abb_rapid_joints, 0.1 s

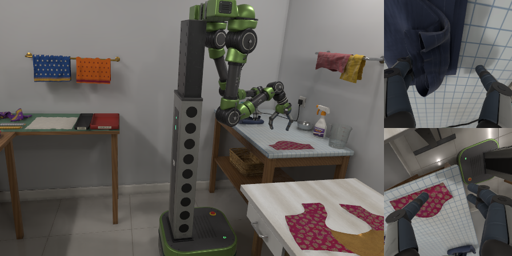R joints -19 -11 130 -19 -87 -153, 410 -147 1003, -5 0 -100, -97 24 5, 75, tips 0 -47 145, 12 45 146, -12 45 147. L joints 25 21 70 -41 -75 -108, 543 519 883, 0 7 -100, -3 100 7, 110, tips 0 64 146, 12 -63 147, -12 -63 146. Torso joints 730. Base. Camera -485 -1635 1478, 23 93 -30, 97 -22 6
T_ROB_R: MoveAbsJ [-18.5,-10.6,129.8,-19.5,-86.9,-152.6], vmax, fine, tool0;
T_ROB_R: g_MoveTo 74.5;
T_ROB_R: Set_thumb [0.0,-46.8,145.5];
T_ROB_R: Set_index [11.5,44.8,146.5];
T_ROB_R: Set_middle [-11.5,44.8,146.7];
T_ROB_L: MoveAbsJ [24.6,20.5,70.4,-41.3,-74.9,-107.6], vmax, fine, tool0;
T_ROB_L: g_MoveTo 110.1;
T_ROB_L: Set_thumb [0.0,63.9,145.8];
T_ROB_L: Set_index [11.5,-63.4,146.6];
T_ROB_L: Set_middle [-11.5,-63.1,146.1];
Set_torso [730.2];
Set_base [0.0,0.0,0.0];

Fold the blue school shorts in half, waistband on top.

T_ROB_R: g_MoveTo 75.1;
T_ROB_R: Set_thumb [0.0,-47.1,145.4];
T_ROB_R: Set_index [11.5,45.3,146.5];
T_ROB_R: Set_middle [-11.5,45.3,146.7];
T_ROB_L: MoveAbsJ [25.0,20.9,70.0,-41.3,-74.5,-107.8], vmax, fine, tool0;
T_ROB_L: g_MoveTo 109.1;
T_ROB_L: Set_index [11.5,-61.9,146.8];
T_ROB_L: Set_middle [-11.5,-61.8,146.3];
Set_base [0.0,-0.1,0.0];
